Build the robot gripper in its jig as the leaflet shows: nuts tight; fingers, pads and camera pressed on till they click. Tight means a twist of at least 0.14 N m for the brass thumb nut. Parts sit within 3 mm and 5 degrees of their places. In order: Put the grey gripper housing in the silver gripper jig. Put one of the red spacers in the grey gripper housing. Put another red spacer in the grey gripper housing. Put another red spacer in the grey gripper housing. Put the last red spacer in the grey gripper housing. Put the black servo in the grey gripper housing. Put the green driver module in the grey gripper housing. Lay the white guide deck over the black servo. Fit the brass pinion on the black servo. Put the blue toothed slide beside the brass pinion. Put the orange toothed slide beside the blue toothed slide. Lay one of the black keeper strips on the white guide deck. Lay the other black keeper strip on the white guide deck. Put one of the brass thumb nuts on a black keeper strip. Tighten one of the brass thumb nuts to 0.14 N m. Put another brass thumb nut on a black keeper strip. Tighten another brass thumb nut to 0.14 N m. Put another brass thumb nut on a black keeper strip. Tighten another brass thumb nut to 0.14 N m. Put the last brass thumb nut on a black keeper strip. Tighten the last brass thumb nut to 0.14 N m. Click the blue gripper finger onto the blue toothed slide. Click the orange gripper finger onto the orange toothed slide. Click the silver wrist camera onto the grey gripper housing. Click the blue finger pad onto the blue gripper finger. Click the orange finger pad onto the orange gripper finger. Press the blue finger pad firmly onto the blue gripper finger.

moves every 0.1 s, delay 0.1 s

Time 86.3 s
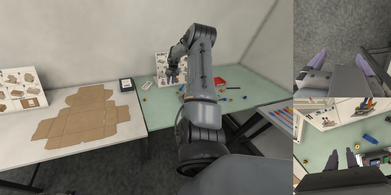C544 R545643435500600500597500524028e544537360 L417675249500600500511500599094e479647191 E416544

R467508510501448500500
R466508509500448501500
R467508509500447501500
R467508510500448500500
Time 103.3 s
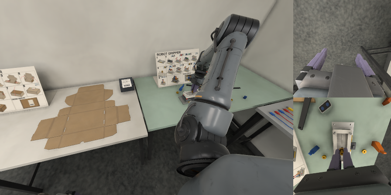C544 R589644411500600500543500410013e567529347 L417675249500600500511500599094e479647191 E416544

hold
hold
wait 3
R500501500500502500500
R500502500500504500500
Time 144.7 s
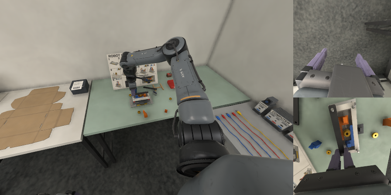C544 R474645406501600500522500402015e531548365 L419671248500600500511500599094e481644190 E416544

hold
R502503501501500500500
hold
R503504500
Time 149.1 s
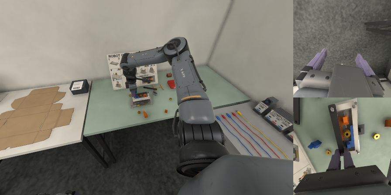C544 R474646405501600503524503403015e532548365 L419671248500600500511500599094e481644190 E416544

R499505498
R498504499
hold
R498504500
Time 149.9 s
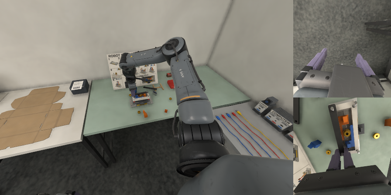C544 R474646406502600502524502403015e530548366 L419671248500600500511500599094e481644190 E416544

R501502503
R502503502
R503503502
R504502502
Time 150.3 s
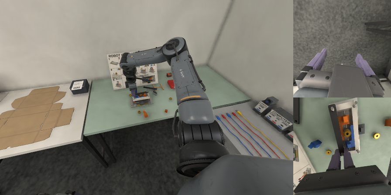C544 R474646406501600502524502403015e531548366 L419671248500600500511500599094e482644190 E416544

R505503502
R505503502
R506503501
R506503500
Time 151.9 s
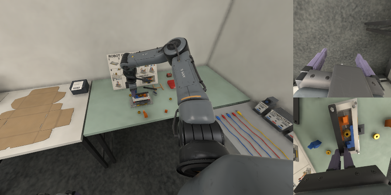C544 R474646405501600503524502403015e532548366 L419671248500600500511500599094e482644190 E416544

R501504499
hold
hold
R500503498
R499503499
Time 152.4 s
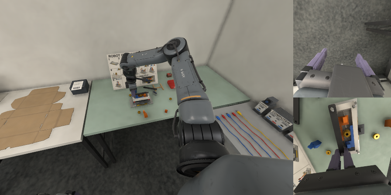C544 R474646405501600503524502403015e532548366 L419671248500600500511500599094e481644190 E416544

R498504499
hold
R498503500
R497503501
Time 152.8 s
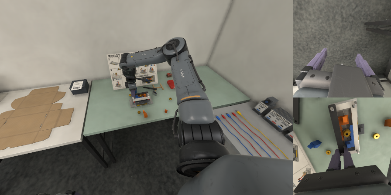C544 R474646405502600503524502403015e531548366 L419671248500600500511500599094e481644190 E416544

R496503501
hold
R496503502
R495502503
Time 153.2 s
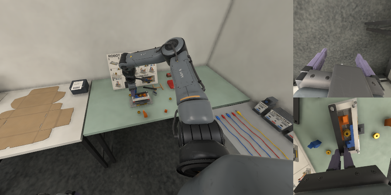C544 R474646406502600502523502403015e530548366 L419672248500600500511500599094e481644190 E416544

R495502504501499501500
R499500500500500500500
hold
R498500500
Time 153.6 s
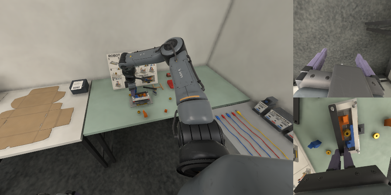C544 R476645408503600502524501403015e531547368 L422671250500600500510500599094e485643192 E416544

hold
hold
R498500500500500501500
R498500500500501502500
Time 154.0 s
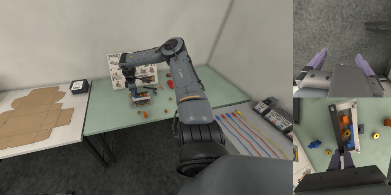C544 R474646406503600502523501403015e529548366 L419671248500600500511500599094e481644190 E416544

R497500500499501503500
R497500500499501503500
hold
hold
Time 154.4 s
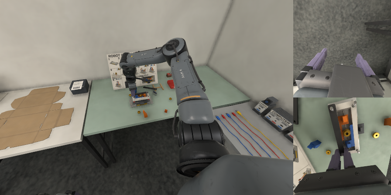C544 R474646406501600501523501403015e531549366 L419671248500600500511500599094e481644190 E416544

R499500500500500500500
hold
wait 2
R500500500
hold
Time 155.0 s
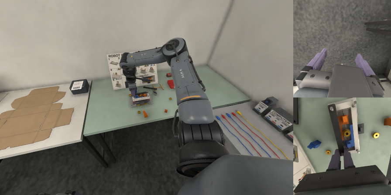C544 R474646406501600501523501403015e531549366 L419671248500600500511500599094e481644190 E416544

hold
hold
R500500500500500500510
R500500500500500500509
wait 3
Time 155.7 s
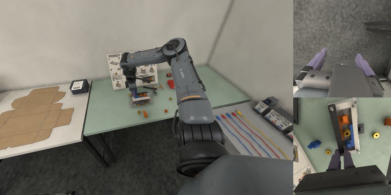C544 R474646406501600501523501403018e531549366 L419671248500600500511500599094e481644190 E416544

hold
hold
R500492500500500501500
R500480501500498501500
R508477508500485500500
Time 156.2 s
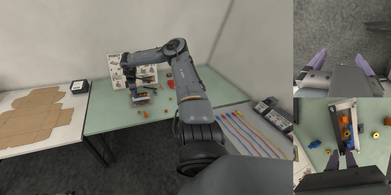C544 R474645406500600501523501403024e532548366 L419671248500600500511500599094e481644190 E416544

R519483515500467498500
R527492520500457498500
R529499522499453498500
R530503522499452497500
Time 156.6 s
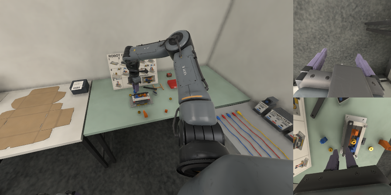C544 R481637412501600501561500421024e533541363 L419671248500600500511500599094e482644190 E416544

R530505523499451497500
R530506523498451498500
R530507523498451498500
R530508522498451498500
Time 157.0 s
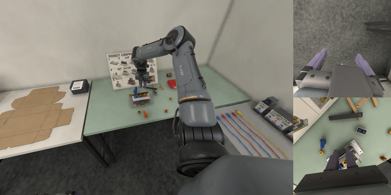C544 R495639422504600500599496485024e531537361 L419671248500600500511500599094e482644190 E416544

R530509522498451497500
R530509523498452497500
R530509523497452498500
R528511521497455498500
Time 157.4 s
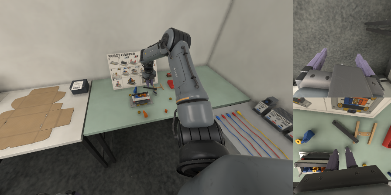C544 R508643432508600501582493557024e526539362 L419671248500600500511500599094e481644190 E416544

R525513519497459498500
R518515513498470498500
R511515508499483499500
R504511504499492500500
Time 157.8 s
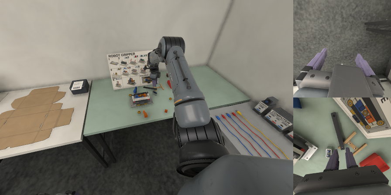C544 R519649440510599501535495594024e524545364 L419671248500600500511500599094e481644190 E416544

R501504501
hold
hold
hold
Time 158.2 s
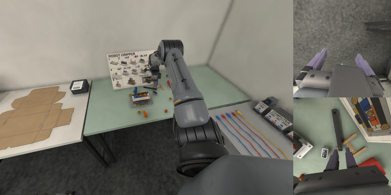C544 R520651441510599501528496596024e524548365 L419671248500600500511500599094e481644190 E416544

R500507497501504501500
R501514495502507503500
R501517496
R501516499501501501500
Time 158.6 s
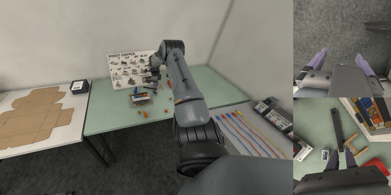C544 R521654440508600502533495594024e526548365 L419671248500600500511500599094e482644190 E416544

R500509500
R499503500
hold
hold
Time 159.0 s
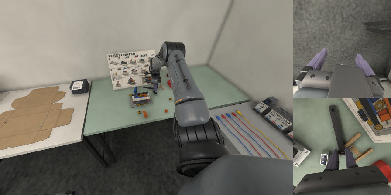C544 R521659439507600503534495594024e527550366 L419671248500600500511500599094e481644190 E416544

hold
R500500500500500500476
hold
hold
hold
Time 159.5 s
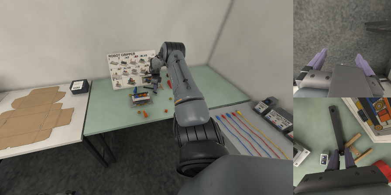C544 R521659439507600503534495594016e527550366 L419671248500600500511500599094e481644190 E416544

hold
hold
R499493498500502500500
R497481496500506500500
R488474489501519501500
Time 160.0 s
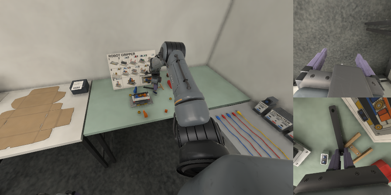C544 R520658439507600503535495593015e527549366 L419671248500600500511500599094e481644190 E416544

R478475478502537502500
R471478470502548502500
R469479467502552502500e507478490
R468480467502553502500
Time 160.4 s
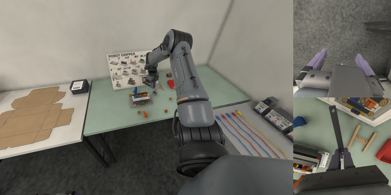C544 R512647430506600503576494565015e530538361 L419671248500600500511500599094e481644190 E416544

R469482468501552502500
R469485468501552502500
R469490468501553501500
R468495468501553501500
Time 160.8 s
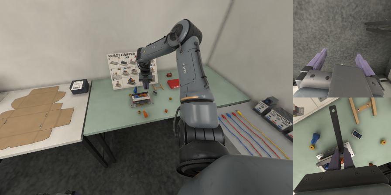C544 R498639416504600502599496489015e535532359 L419671248500600500511500599094e481644190 E416544

R468498468501552501500
R470499469501550501500
R472500471501547501500e500513507
R477504477500538501500e498513506
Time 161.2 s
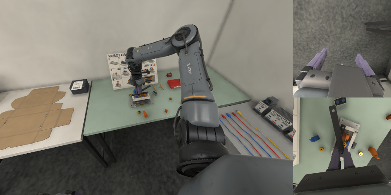C544 R484637402504600501561498421015e538537361 L419671248500600500511500599094e481644190 E416544

R485509486500526501500e498514506
R492509492500514501500e499510504
hold
R500501500500501500500
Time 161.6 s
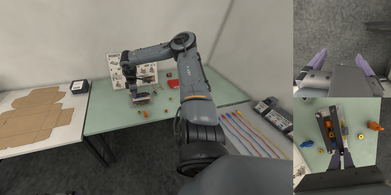C544 R476640394502600500523499403015e537543364 L419671248500600500511500599094e481644190 E416544

hold
hold
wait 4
R501501500500499500500
R501502500
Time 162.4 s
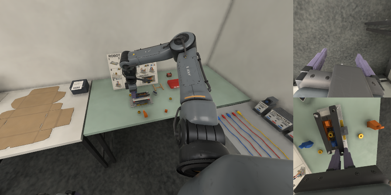C544 R476640394502600500522499402015e537543364 L419671248500600500511500599094e481644190 E416544

hold
R500501500
R500503500
R500505500
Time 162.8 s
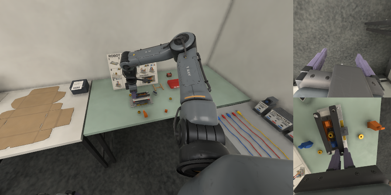C544 R477641394502600500522499403015e537543364 L419671248500600500511500599094e481644190 E416544

R500505500
R500505500
R500505500
R500505500
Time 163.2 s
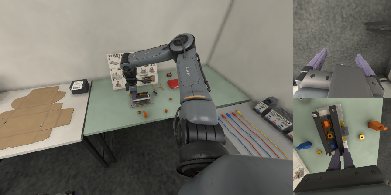C544 R477643394502600500523499403015e537544364 L419671248500600500511500599094e481644190 E416544

R500504500
R500504500
R500505500
R500506500
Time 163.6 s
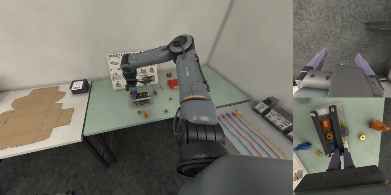C544 R477645394502600500523499403015e537545365 L419671248500600500511500599094e481644190 E416544

R500500500
hold
hold
hold
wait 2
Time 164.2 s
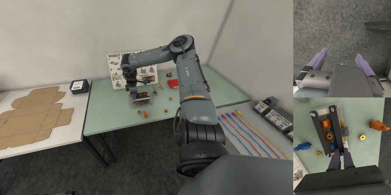C544 R477644394502600500522499403015e537545365 L419671248500600500511500599094e481644190 E416544

hold
R500501500
R500503500
R500504500
R500506500
hold
R500500499
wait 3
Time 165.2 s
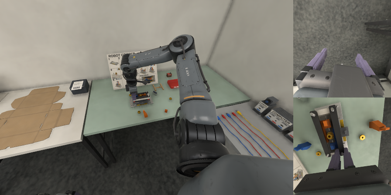C544 R477645394502600500523499403015e537545365 L419671248500600500511500599094e481644190 E416544

hold
hold
R500496500
R500492500
R500490500
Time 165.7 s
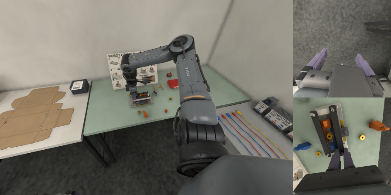C544 R477644394502600500523499403015e537545365 L419671248500600500511500599094e481644190 E416544

R500491500
R500495500
hold
hold
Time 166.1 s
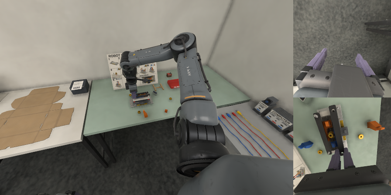C544 R477640394502600500522499403015e538543364 L419671248500600500511500599094e481644190 E416544

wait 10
R500502500
R500505500
R500505500
R500505500
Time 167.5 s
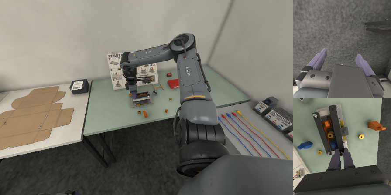C544 R477642394502600500523499403015e537544364 L419671248500600500511500599094e481644190 E416544

R500505500
R500505500
R500504500
R500504500
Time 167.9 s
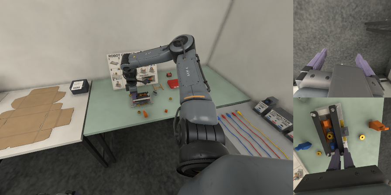C544 R477644394502600500523499403015e537545365 L419671248500600500511500599094e481644190 E416544

R500505500
R500504500
hold
hold
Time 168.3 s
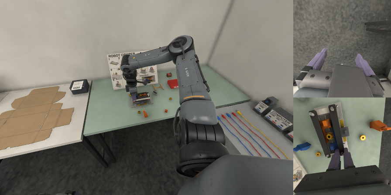C544 R477646394503600500523499403015e537546365 L419671248500600500511500599094e481644190 E416544

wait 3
R500499500
R500498500
R500498500
hold
hold
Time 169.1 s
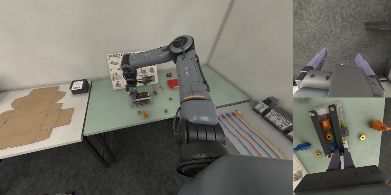C544 R477645394502600500523499403015e537546365 L419671248500600500511500599094e481644190 E416544

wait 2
R500500500500499500500
R501500500
hold
R500500500500500501500
R500501500
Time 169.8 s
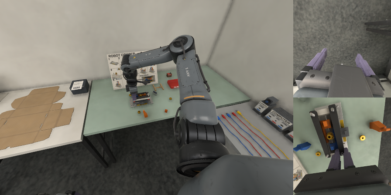C544 R477645394502600500523499403015e537546365 L419671248500600500511500599094e481644190 E416544

R500501500499500502500
R500501500
hold
hold
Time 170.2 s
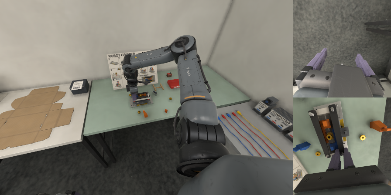C544 R477645394500600499523499403015e539546365 L419671248500600500511500599094e481644190 E416544

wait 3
R500500500500500500510
R500500500500500500509
hold
hold
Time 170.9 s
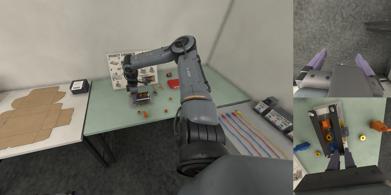C544 R477646394500600499523499403025e539546365 L419671248500600500511500599094e481644190 E416544

R500493500
R500480500
R510474501500494500500
R528476502501484500500
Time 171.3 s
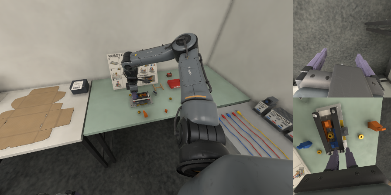C544 R477640394499600499525499403024e539544364 L419671248500600500511500599094e481644190 E416544

R543483501500476500500
R551493501500471500500
R554500502500469500500e528475479
R555503502500469500500e524477479
